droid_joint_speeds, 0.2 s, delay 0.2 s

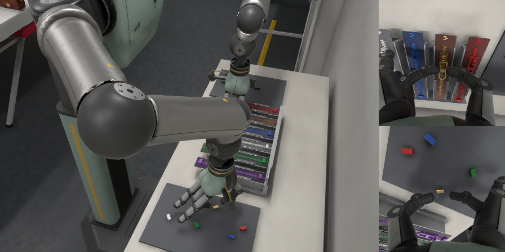R joints 97 50 -125 118 -63 -8 -61, 417 -267 29, -2 -2 -100, -81 -58 3, 27, tips 0 -23 129, 23 100 132, 0 21 131, -23 98 133. L joints 93 27 -111 122 -69 -9 93, 387 86 66, 0 -5 -100, 0 100 -5, 10, tips 0 17 129, 23 -91 137, 0 -11 131, -23 -90 138. Torso joints 799. Base. Camera 511 -760 761, -23 70 -67, 95 31 0

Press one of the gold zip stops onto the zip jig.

[0.00, -0.01, 0.01, -0.01, 0.00, 0.01, 0.01, 0.79, 0.000, 0.000, 0.000, 0.000, 0.000, 0.000, 0.000, 0.000, 0.000, 0.000, 0.000, 0.000, 0.00, 0.00, 0.00, 0.00, 0.00, 0.00, 0.00, 1.00, 0.000, 0.000, 0.000, 0.000, 0.000, 0.000, 0.000, 0.000, 0.000, 0.000, 0.000, 0.000, 0.000, 0.000, 0.000, 0.00]
